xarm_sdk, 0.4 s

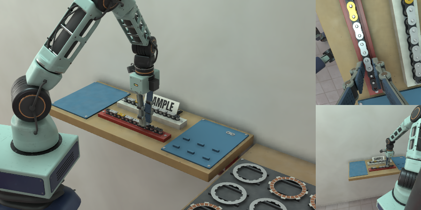R 410 -223 932, 0 0 -100, 92 -38 0, 21. Base. Camera -1154 -693 1846, 85 23 -47, 26 -97 0
arm.set_servo_cartesian([409.7, -222.7, 932.4, 179.9, 0.0, 67.5])
arm.set_gripper_position(128)
base.move(0.0, 0.0, 0.0)

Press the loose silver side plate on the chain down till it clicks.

arm.set_servo_cartesian([409.5, -222.4, 935.5, 179.9, 0.0, 67.5])
arm.set_gripper_position(60)
base.move(0.0, 0.1, 0.0)
